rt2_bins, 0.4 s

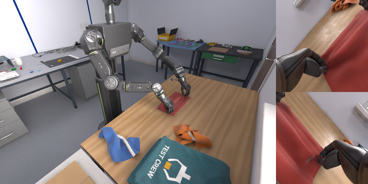R 581 -12 795, 0 0 -100, 98 18 0, 0, tips 14 37 102, 17 48 105, 3 49 105, -11 44 103, -23 45 92. L 587 246 796, 0 0 -100, -98 22 0, 0, tips 15 -36 103, 17 -49 105, 3 -48 105, -10 -42 102, -23 -44 91. Base. Camera 886 -680 1412, -55 63 -54, 76 64 -3

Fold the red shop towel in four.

0 131 129 127 128 128 128 220 126 112 133 129 138 131 128 134 130 128 134 128 128 134 128 130 127 127 128 128 128 220 127 145 134 129 118 131 128 121 130 128 121 128 128 123 128 128 128 128
